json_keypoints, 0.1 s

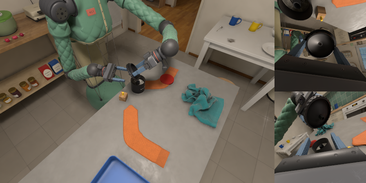R 616 -240 142, 92 39 3, 38 -89 -24, 70. L 694 -227 216, -56 -59 -58, 48 -80 35, 93. Camera 1042 -668 729, -38 49 -78, 79 61 0
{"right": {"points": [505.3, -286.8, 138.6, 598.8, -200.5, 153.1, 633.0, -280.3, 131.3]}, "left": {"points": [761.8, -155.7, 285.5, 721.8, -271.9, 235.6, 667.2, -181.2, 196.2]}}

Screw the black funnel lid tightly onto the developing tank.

{"right": {"points": [499.3, -273.0, 134.3, 587.1, -171.7, 128.1, 631.0, -282.3, 110.1]}, "left": {"points": [746.6, -156.5, 292.1, 713.7, -261.5, 221.7, 665.7, -175.4, 191.3]}}
